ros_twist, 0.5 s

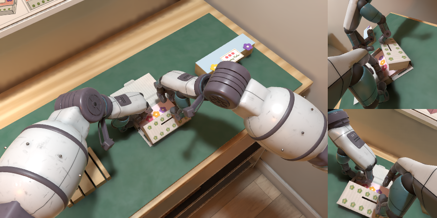R 668 -91 867, 11 18 -98, 99 -4 10, 11, tips 24 36 133, 26 81 135, 9 54 93. L 717 8 822, 15 -5 -99, -3 100 -5, 0, tips 27 -43 132, 30 -68 134, 9 -55 79. Base. Camera 301 190 1579, 44 -31 -84, -61 -79 -2

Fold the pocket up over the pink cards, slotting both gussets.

right_twist: {linear: {x: 0.022, y: -0.005, z: -0.033}, angular: {x: -0.08, y: 0.26, z: 0.03}}
right_gripper: {position: 0.004}
right_thumb: {thumb_x: 0.000, thumb_y: 0.003, thumb_z: -0.002}
right_index: {index_x: 0.001, index_y: -0.006, index_z: -0.002}
right_middle: {middle_x: 0.000, middle_y: 0.000, middle_z: -0.008}
left_twist: {linear: {x: 0.000, y: 0.000, z: 0.000}, angular: {x: 0.00, y: 0.00, z: 0.00}}
left_gripper: {position: 0.000}
left_thumb: {thumb_x: 0.000, thumb_y: 0.000, thumb_z: 0.000}
left_index: {index_x: 0.000, index_y: 0.000, index_z: 0.000}
left_middle: {middle_x: 0.000, middle_y: 0.000, middle_z: 0.000}
cmd_vel: {linear: {x: 0.000, y: 0.000}, angular: {z: 0.000}}
